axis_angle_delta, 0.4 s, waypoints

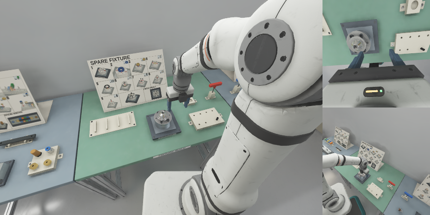R 427 69 997, -1 1 -100, 29 -96 -1, 76. Camera 1 150 1489, 65 0 -76, 0 -100 0

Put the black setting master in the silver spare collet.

position: 0.7 -9.8 -1.7; rotation: -1.00 0.01 0.01 0.4; gripper: 3.1
